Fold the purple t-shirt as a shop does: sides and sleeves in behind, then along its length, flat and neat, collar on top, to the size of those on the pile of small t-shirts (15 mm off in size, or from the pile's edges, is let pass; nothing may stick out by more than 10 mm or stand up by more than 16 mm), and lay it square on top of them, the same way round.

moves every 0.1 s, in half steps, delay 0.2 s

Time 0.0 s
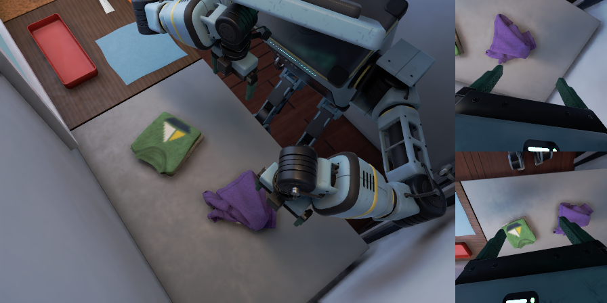C565 R509688389500600500571500430110e455668432 L536694309500600500571500430110e605674305

hold
L499500499 B500499501
L496500499500502500500 B500498503
L490500499500504500500 B500496507
L489500497500504500500 B499494510
L484500496500504500500 B499492513
L482500496500506500500 B499490516
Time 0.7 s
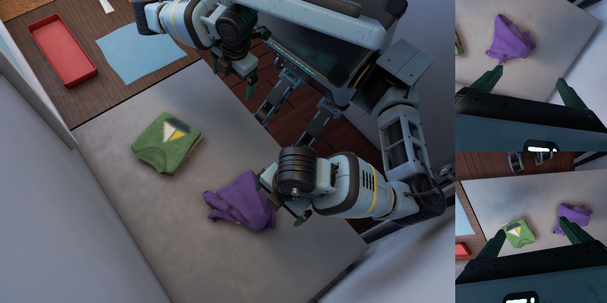C565 R509688389500600500572500431110e454668431 L536694309500600500571500430110e605674306

L479500496500508500500 B499489519
L477500495500508500500 B499488520
L479500493500508500500 B499487521
L476500493500508500500 B499487522
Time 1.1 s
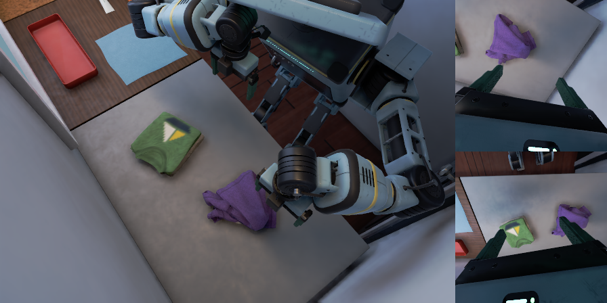C565 R509688389500600500575500434110e453668428 L536694309500600500571500430110e605674311

L476500493499508501500 B499487522
L476500493499510501500 B499487522
L479500493500508500500 B499487521
L480500495500508500500 B499488519
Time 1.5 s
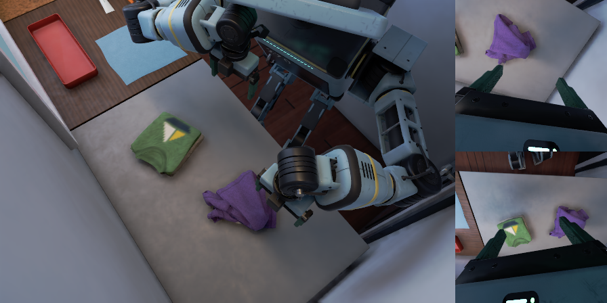C565 R509688388500600500579500439110e450668424 L536694309500600500571500430110e605673317

L480500495500506500500 B499489517
L483500495500506500500 B499491515
L487500496 B499493513
L493500496500504500500 B499494509
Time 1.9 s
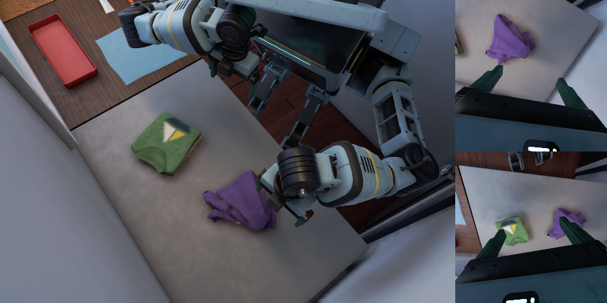C565 R509688388500600500583500444110e448668421 L536694309499600500572500430110e605673323

L494502497 B499496506
hold
L500500500
hold
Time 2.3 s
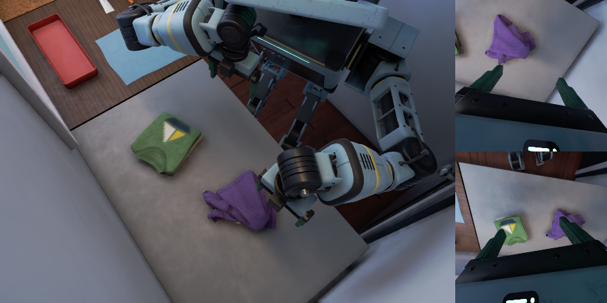C565 R509688388500600500584500447110e447668419 L537694309500600500572500430110e604672326

hold
hold
R497506494500508500460e496498504 L500506500500504500460
R496512485500516500460e494490509 L501512501500506500460e508498500
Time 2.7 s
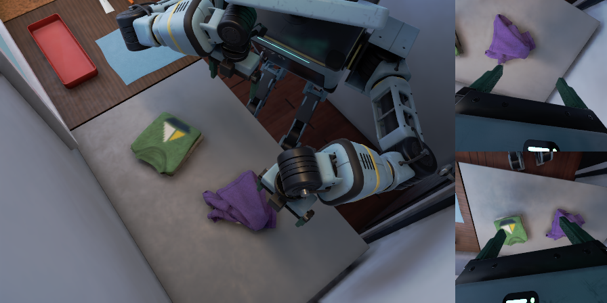C565 R509688388500600500585500447110e447668419 L537694309500600500572500430110e604672326

R493520476500524500460e493484513 L503518503500510500460e513496498
R490524470500530500469e490480516 L503522503500514500463e514500503
R490526468500534500500e495478514 L503526503500516500500e514502497
R488528466500534500500e496478513 L503526503500516500500e514502500
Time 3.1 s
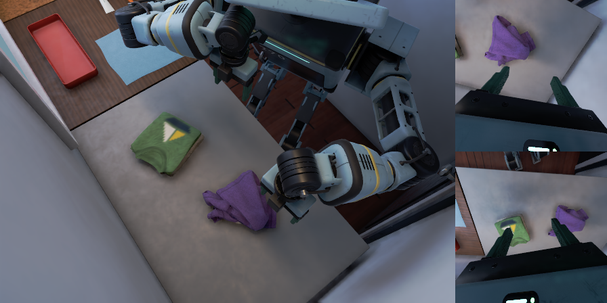C565 R508691385500600500578500438073e446666420 L537696309500600500568500427078e606672326

R488528466500534500500e500480508 L503524503500514500500e513502501
R490526468499534499500e502480507 L504524504500514500500e513502501
R490526468499534499500e503480506 L504526504500516500500e513504498
R487526468500534500500e504488501 L503526503500516500500e511502497
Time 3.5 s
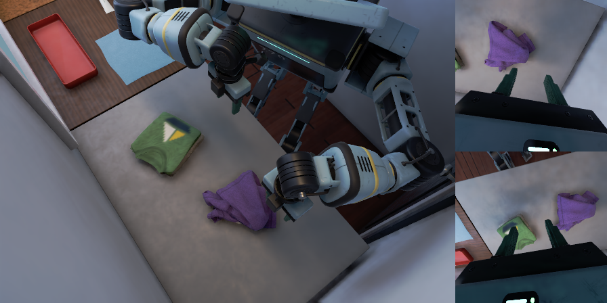C565 R506697378500600501560501420056e446661423 L538702310500600500560500420056e609672326

R488528466500534500500 L503526503500514500500e511502500
R490528468500534500500 L503524503500514500500e511502500
R490526468500534500500 L503524503500516500500e507506498
R487528468499534501500 L503526503500516500500e506508497
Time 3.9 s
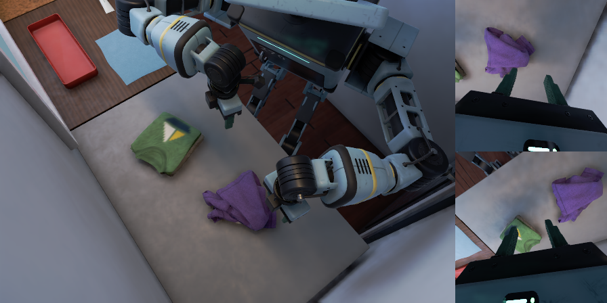C565 R503703371500600501537501407056e447659423 L538708310500600500550500413056e611673326

R490528468499534501500 L503526503500514500500
R490526468500534500500 L503524503500514500500
R488528466499534499500 L504526504500516500500
R488528466499534499500 L503526503500516500500
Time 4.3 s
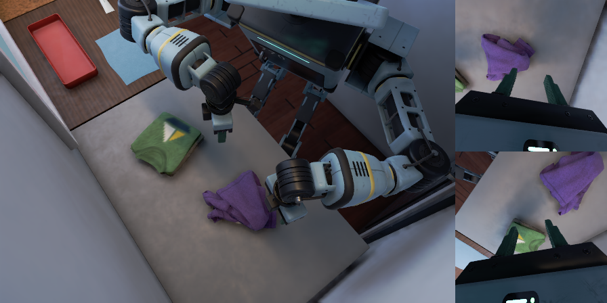C565 R501709364500600500511501401056e448662420 L539713311500600500540500408056e613675326

R488528469500534500500 L503526503500514500500
R490528468500534500500 L504524501500514500500
R490528468500534500500 L506524503500516500500
R488526466499534501500 L504526504501516501500
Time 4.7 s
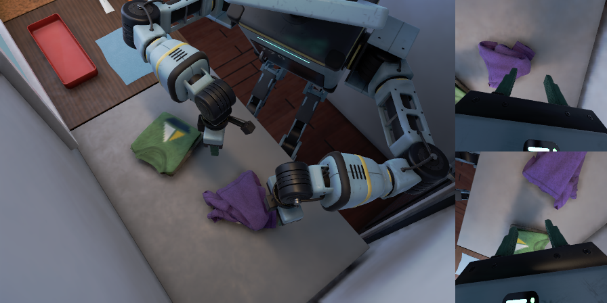C565 R498715357500600500485500401056e450665417 L540719312500600500529500404056e614678326

R488526466499534501500 L501526504500514500500
R490526468500534500500 L503526503500514500500
R488528469500534500500 L503526503500516500500
R487528468500534500500 L503524503500516500500
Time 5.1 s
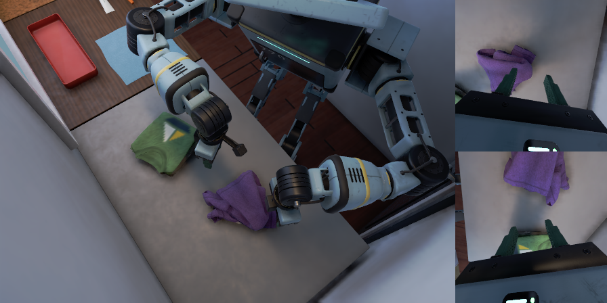C565 R495721349500600500460500408056e453667414 L540724312500600500518500402056e616680325

R488528466500534500500 L503524503500514500500
R488528466500534500500 L504526504500514500500
R488528466499534501500 L504526504500516500500
R490526468499532501500 L503524503500514500500
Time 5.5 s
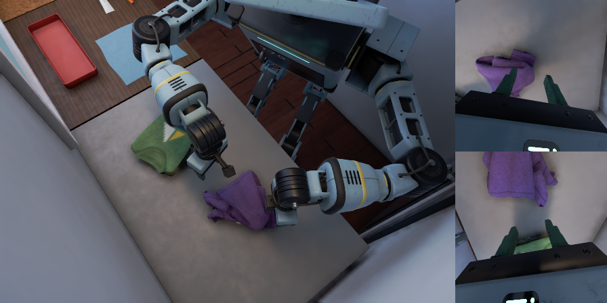C565 R493727342500600501438501422056e456671410 L541730313500600500506500400056e617683325

R491522475500528500500 L501520501500512500500
R494516483500520500500 L501514501500508500500
R497508492 L501506501500504500500
hold
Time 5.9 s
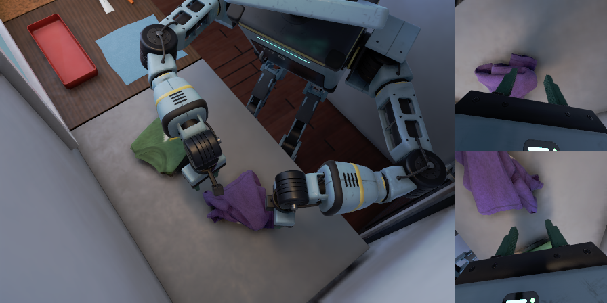C565 R491732336500600501421500439056e460675407 L542735313500600500495500400056e618686325

L500500500
hold
R499502499 L500502500
R500514497 L500514500e500498500
R501532499500496500500 L500530500
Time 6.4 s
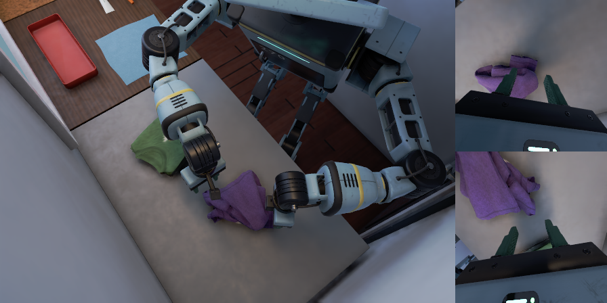C565 R490734335500600500419500442056e461675406 L542736314500600500494500400056e618686325

R501552499500492500500 L501546501
R503566497500488500500 L501560501
R503572497499488499500 L501566501
R503572497499488499500 L501564501
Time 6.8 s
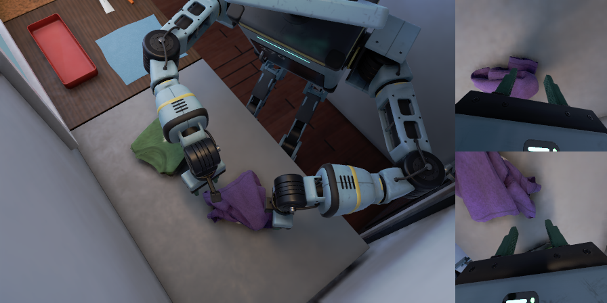C565 R490740334500600500421500439056e461679405 L542742314500600500494500400056e618688325

R500558497500490500500 L501550501
R501540499500492500500 L501536501
R501520499 L500518500
hold
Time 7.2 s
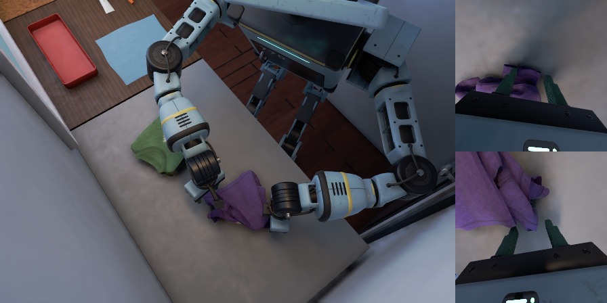C565 R491755333500600500426500433056e463687404 L542755314500600500494500400056e618695326

R500500500 L500500500
hold
hold
R500502500 L500504500
R500504500 L500506500
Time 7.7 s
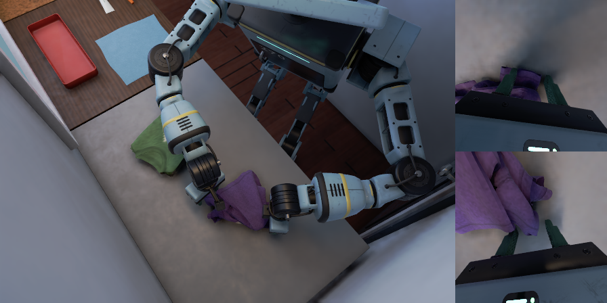C565 R491757333500600500427500431056e463688404 L542757314500600500494500400056e618696326

R500506500 L500506500
R500506500 L500506500
R500506500
R500506500
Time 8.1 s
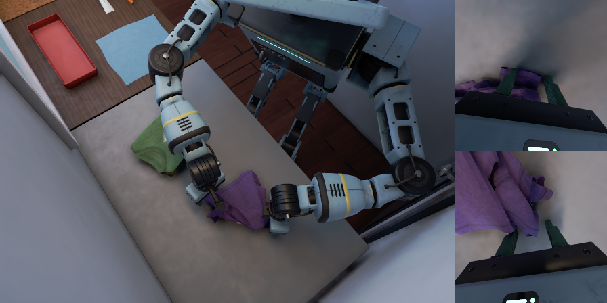C565 R491758333500600500427500431056e463689404 L542758314500600500494500400056e618696326

R499506499
R499506499
R500504500
hold
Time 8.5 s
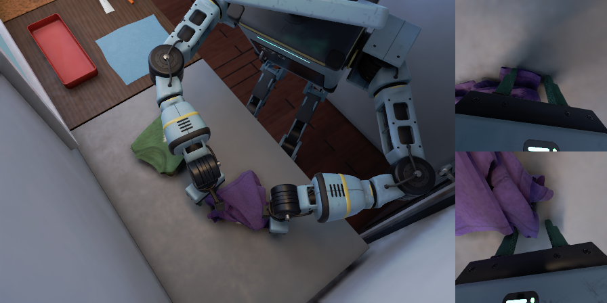C565 R491759333500600500427500431056e463690404 L542758314500600500494500400056e618696326

hold
R500500500500500500497 L500506500500500500497
hold
R499500499500500500497 L500506500499500499497
hold
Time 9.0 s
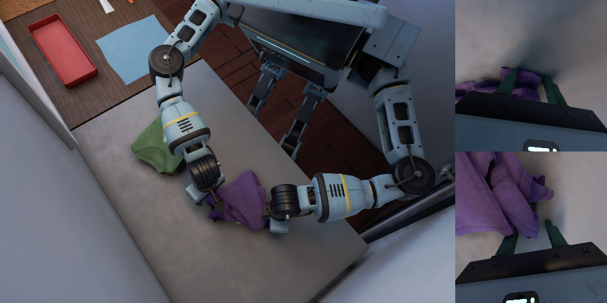C565 R491760334500600500427500431053e463690404 L542758314500600501494501400053e618696326

R501500499500500500497 L501506499499500501497
hold
R500502500500500500497 L501504499499500499497
L501506499499500499500
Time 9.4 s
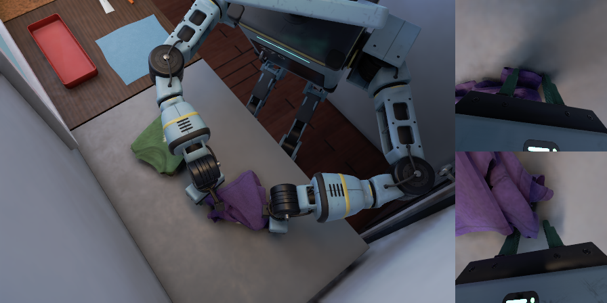C565 R491760333500600500427500431047e463690404 L542758314500600500494500400047e618696326

R499500499500500500497 L500506497500500500497
hold
R501500499500500500497 L501504499497500500497
hold
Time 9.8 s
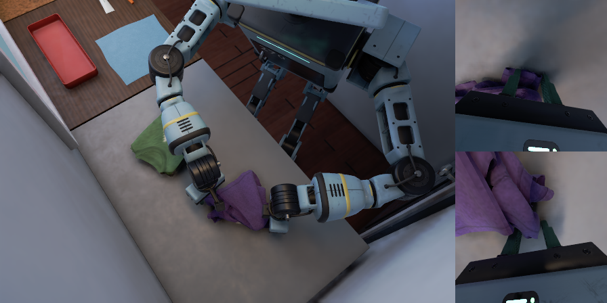C565 R491760334500600500427500431041e463690404 L542758314500600500493500400042e618696326

R500502500500500500497 L501506499500500500497
hold
R500502500500500500497 L500506497499500499497
R500504500
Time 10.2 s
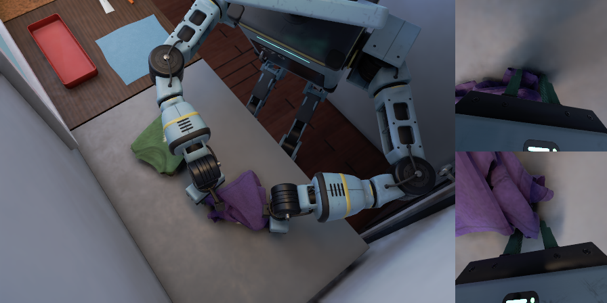C565 R491760333500600500427500431035e463690404 L542758314500600500493500400036e618696326

R500506500500500500497 L501506499500500500497
hold
R500508500501500499497 L501506499499500499497
hold
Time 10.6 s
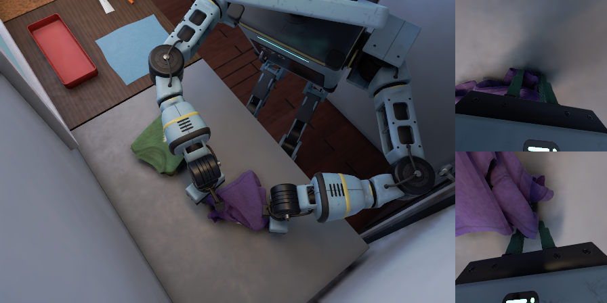C565 R491760333500600499427499431029e463690404 L542758314500600500493500400031e618696326

R500506500500500500497 L500506497500500500497
hold
R500506500501500499497 L501506499499500501497
hold
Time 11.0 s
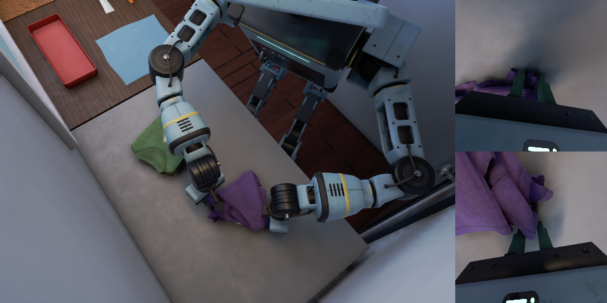C565 R491760333500600499427499431023e463690404 L542758314500600500493500400025e618696326

R500506500500500500497 L500504497499500499497
L500506497
R501506501501500499497 L501506499500500500497
L501506499
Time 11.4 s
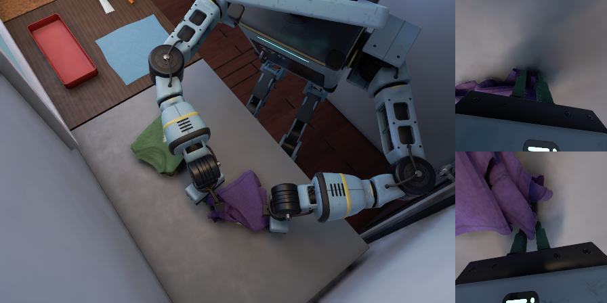C565 R491760333500600499427499431017e463690404 L542758314500600500493500400020e618696326

R501506499501500499497 L501506499500500500497
hold
R503506500500500500497 L500506497499498499497
hold
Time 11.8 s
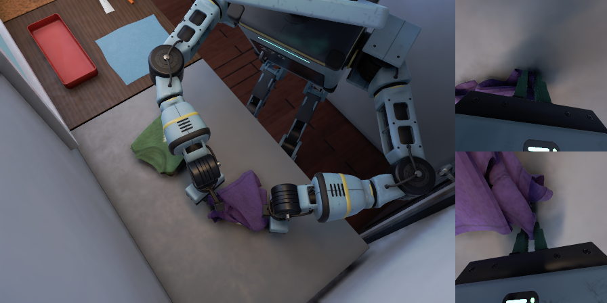C565 R491760333500600500427500431012e463690404 L542758314499600500493500400014e618696326

R501506501501500499497 L501506499500500500497
L501506499
L501506499500500500497
R500508500500500500500
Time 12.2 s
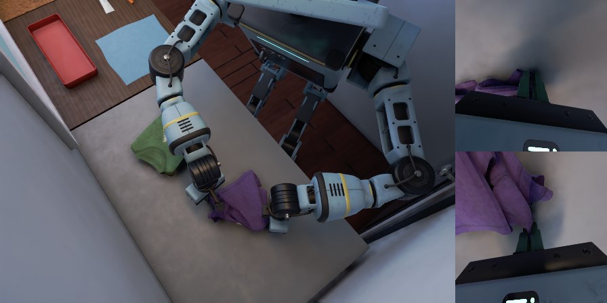C565 R491760333500600500427499431003e463690404 L542758314500600500494500400008e618696326

hold
R500506500
hold
L501506499499500499508
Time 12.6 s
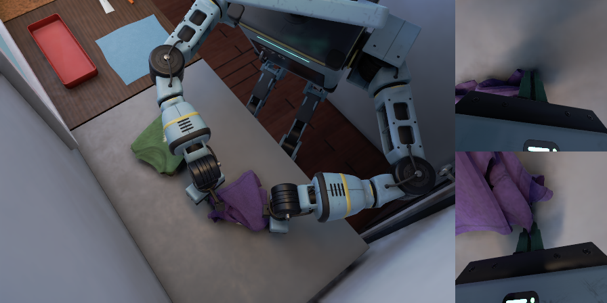C565 R491760333500600500427500431004e463690404 L542758314499600500494500400005e618696326

hold
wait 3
R494494497501498499500 L500496492501504499490
R487480496501496499500 L497482483501508499500
R479458493500492500500 L493464473500512500500
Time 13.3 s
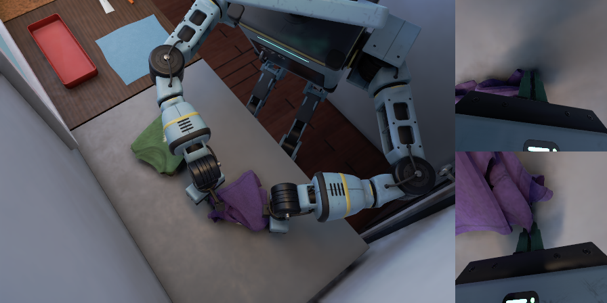C565 R491760333500600500427500431004e463690404 L542758314500600499494499400005e618696326

R473444493500490500500 L491452469500516500500
R472438492500490500500 L492446468500518500500
R473440493500490500500 L494446469500518500500
R476438496500490500500 L491444472500518500500
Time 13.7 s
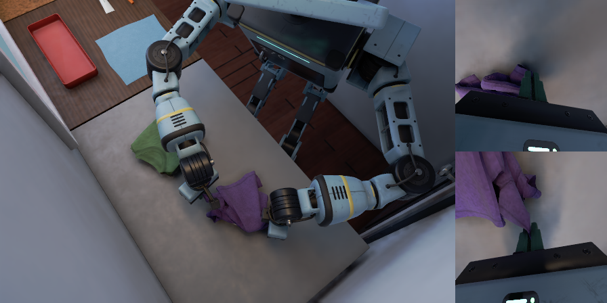C565 R487752332500600500431500428004e462686405 L541751309500600500485500401004e616693326

R476438499499490501500 L488444475497518500500
R476438499494492503500 L488440475493516502500
R476438499492494506500 L488440475490514504500e497466500
R476438502490494507500 L487440476489514506500
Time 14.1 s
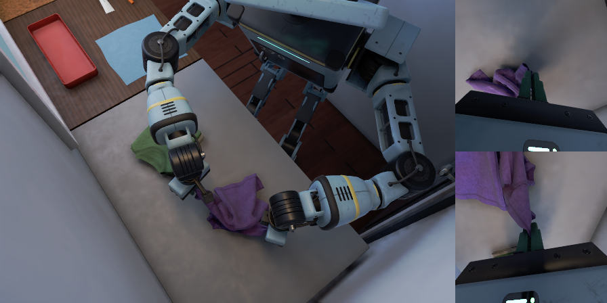C565 R480737331499600499437499422004e461679406 L539737302500600499470499405004e613688325

R476438502489494509500 L488438478486514506500
R476436502489494509500 L487436479486516506500
R476436502489494509500 L487436479487516507500
R477436503489494509500 L488436480489514506500
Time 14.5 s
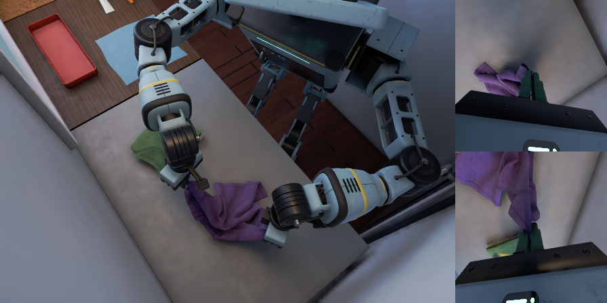C565 R475723331494599491441489420004e456672410 L536723297495599490461489409004e612681325

R480436503490496507500 L490434482487514504500
R482436502490496507500 L490434485486514506500
R484436499489494509500 L488434486486514506500e503468506
R487434496483496512500 L490434487483508509500e506464506
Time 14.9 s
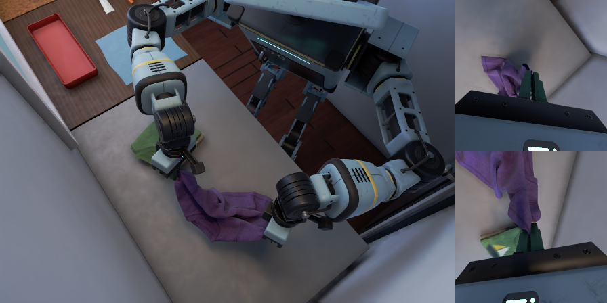C565 R471711332489598484445481419004e453665414 L534711294490598483452481414004e611676326

R487432496479500513500e493460524 L489434489480502512500
R487436496479500513500 L490434490480500514500
R489430495479500513500 L491430489479500516500
R487434496479500513500 L493432487479500513500
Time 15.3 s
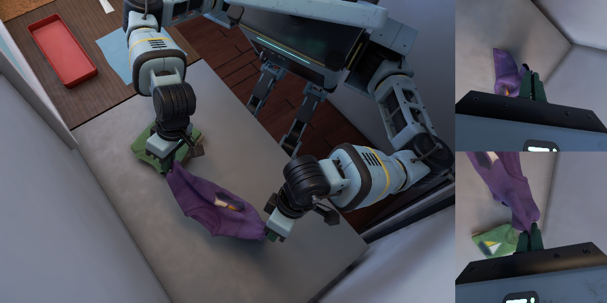C565 R467695331481593470449464421004e452657419 L531695291482594470449465421004e612669327

R489432495479500513500 L491432489479500513500
R489430495479500513500 L490430490478500514500
R491430494479500513500 L493430490478500514500
R493430493479500513500 L494428492479500513500
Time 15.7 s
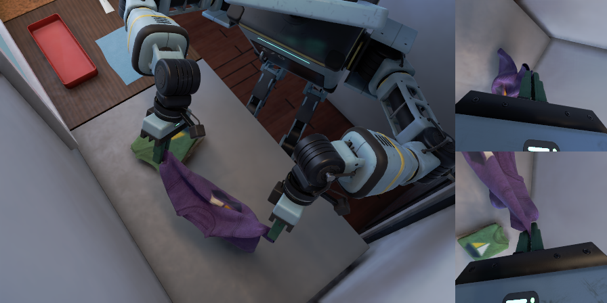C565 R465680330472585456454448428004e451650424 L530680288472585456454448428004e614664328

R494432494480500514500 L494432494479500513500e510478507
R494444497483500512500 L496444496483500512500e510478507
R496460499487500507500 L499460496489500509500
R497480497493500504500 L500480497493500504500
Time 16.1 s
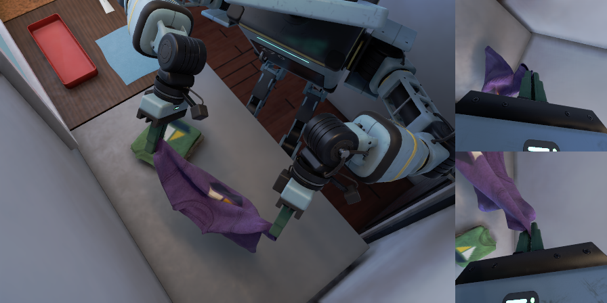C565 R463665329464574444460433437004e451644427 L528665287464574443460433438004e615660329

L499494499
hold
hold
hold
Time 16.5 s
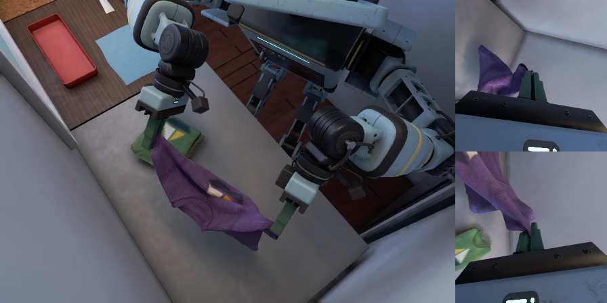C565 R463661328462571441462429440004e452642429 L528661286462571440462429440004e616658330

hold
hold
R500500500
hold
